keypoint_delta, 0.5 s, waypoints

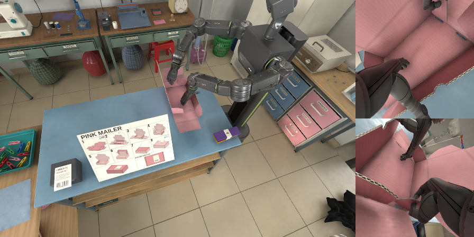R 0 904 881, -30 95 0, -11 -3 -99, 0, tips 13 30 91, 16 42 91, 5 38 53, -9 36 47, -18 35 43. L 149 919 760, 49 86 16, 81 -52 28, 81, tips 13 31 89, 17 -111 89, 3 -109 91, -11 -111 88, -26 -105 69. Base. Camera 1777, 5 84 54, 100 -6 0

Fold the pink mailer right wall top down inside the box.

R508517501509502502507502494t506522483i505481484m500500500r501499501l500499501 L494514498510486501517497504t501500500i500500500m500484492r501500500l500500500 B500500500
